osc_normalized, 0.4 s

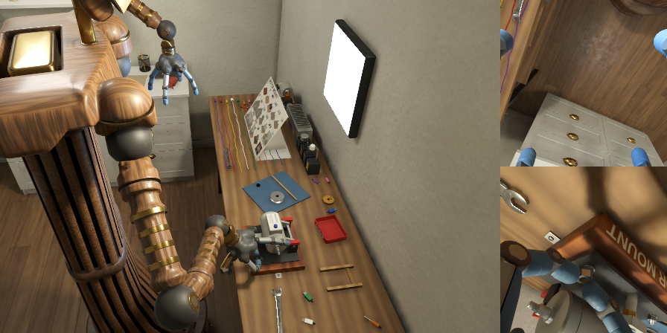R 462 -281 890, 56 -2 -83, 17 98 8, 11, tips 0 -19 162, 131 0 169, 0 12 162, -131 0 169. L 329 529 1215, 0 0 -100, -49 -87 0, 195, tips 0 110 179, 110 0 179, 0 -110 179, -110 0 179. Base. Camera 72 -1170 2166, 28 71 -64, 94 -34 2

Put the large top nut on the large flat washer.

[-0.033, 0.005, 0.094, 0.005, 0.006, -0.020, 0.92, 0.000, 0.000, 0.000, 0.000, 0.000, 0.000, 0.000, 0.000, 0.000, 0.000, 0.000, 0.000, 0.000, 0.000, 0.000, 0.000, 0.000, 0.000, -1.00, 0.000, 0.000, 0.000, 0.000, 0.000, 0.000, 0.000, 0.000, 0.000, 0.000, 0.000, 0.000, 0.000, 0.000, 0.000]
